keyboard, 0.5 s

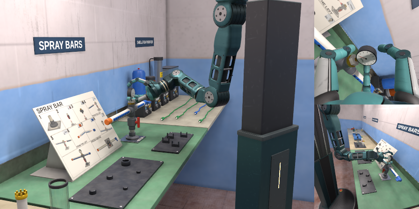R -131 262 1589, -93 17 32, 19 -50 85, 65, tips 0 -41 152, 35 20 153, -36 21 152. Base. Camera 504, 0 20 98, 100 1 0

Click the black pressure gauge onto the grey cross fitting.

> d48 r9 s17 z7 thumb 0 -3 0 index 2 2 0 middle -2 0 0
